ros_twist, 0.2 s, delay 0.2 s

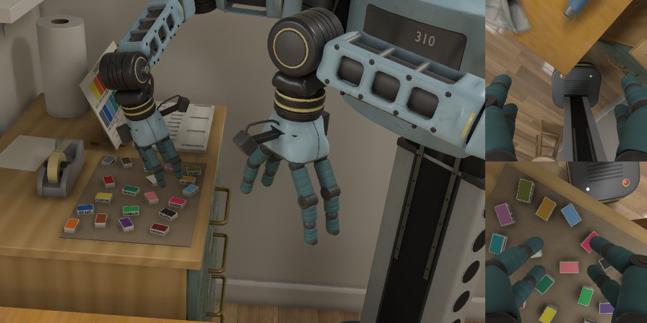R 395 -305 869, -30 5 -95, 15 99 0, 48, tips 19 -32 131, 19 33 132, -19 33 132, -19 -33 132. L 432 93 1027, 0 0 -100, 0 -100 0, 112, tips 19 66 131, 19 -66 131, -19 -66 131, -19 66 131. Base. Camera 872 551 1446, -54 -68 -49, -80 59 6

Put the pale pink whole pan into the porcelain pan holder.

right_twist: {linear: {x: -0.002, y: -0.001, z: 0.000}, angular: {x: 0.00, y: 0.00, z: 0.00}}
right_gripper: {position: 0.041}
right_thumb: {thumb_x: 0.000, thumb_y: -0.007, thumb_z: 0.000}
right_index: {index_x: 0.000, index_y: 0.000, index_z: 0.000}
right_middle: {middle_x: 0.000, middle_y: 0.000, middle_z: 0.000}
right_ring: {ring_x: 0.000, ring_y: 0.000, ring_z: 0.000}
left_twist: {linear: {x: 0.000, y: 0.000, z: 0.000}, angular: {x: 0.00, y: 0.00, z: 0.00}}
left_gripper: {position: 0.112}
left_thumb: {thumb_x: 0.000, thumb_y: 0.000, thumb_z: 0.000}
left_index: {index_x: 0.000, index_y: 0.000, index_z: 0.000}
left_middle: {middle_x: 0.000, middle_y: 0.000, middle_z: 0.000}
left_ring: {ring_x: 0.000, ring_y: 0.000, ring_z: 0.000}
cmd_vel: {linear: {x: 0.000, y: 0.000}, angular: {z: 0.00}}
